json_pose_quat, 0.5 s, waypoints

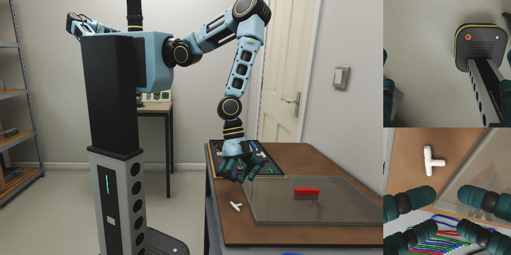R -149 -551 81, -20 -32 -92, 84 -55 1, 16, tips 19 -16 109, 19 16 109, -19 16 109, -19 -17 109. L 367 299 295, 0 0 -100, 0 -100 0, 112, tips 19 66 131, 19 -66 131, -19 -66 131, -19 66 131. Base. Camera -752 -724 430, 83 47 -29, 50 -87 1
{"right": {"position": [-0.149, -0.551, 0.081], "rotation": [0.096, 0.864, 0.465, -0.170], "gripper": 0.016, "thumb": [0.019, -0.016, 0.109], "index": [0.019, 0.016, 0.109], "middle": [-0.019, 0.016, 0.109], "ring": [-0.019, -0.017, 0.109]}, "left": {"position": [0.367, 0.299, 0.295], "rotation": [0.001, 1.000, 0.000, -0.001], "gripper": 0.112, "thumb": [0.019, 0.066, 0.131], "index": [0.019, -0.066, 0.131], "middle": [-0.019, -0.066, 0.131], "ring": [-0.019, 0.066, 0.131]}, "base": [0.000, 0.000, 0.000]}

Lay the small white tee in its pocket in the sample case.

{"right": {"position": [-0.171, -0.540, 0.059], "rotation": [0.091, 0.875, 0.438, -0.185], "middle": [-0.019, 0.017, 0.109]}, "left": {"position": [0.368, 0.299, 0.294], "rotation": [0.000, 1.000, 0.000, -0.001]}}
